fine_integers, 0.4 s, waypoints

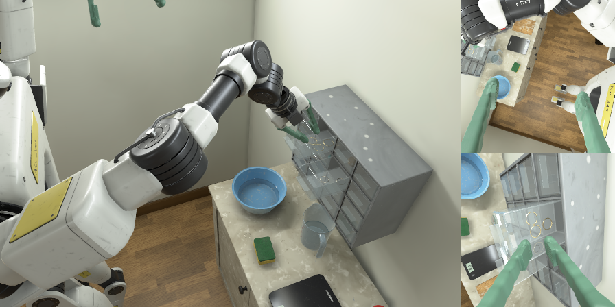R 763 -122 577, 59 1 -81, 81 1 59, 22. L 360 15 929, 14 -41 -90, -99 -14 -9, 124. Camera 306 -729 1248, 24 65 -72, 94 -35 0
76272,-12191,57742,18475,18773,6108,2200,36048,1468,92850,21394,-18998,5671,12400

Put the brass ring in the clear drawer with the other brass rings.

69976,-12201,62991,17980,19386,6249,2792,36029,1384,92847,21405,-19005,5668,12400
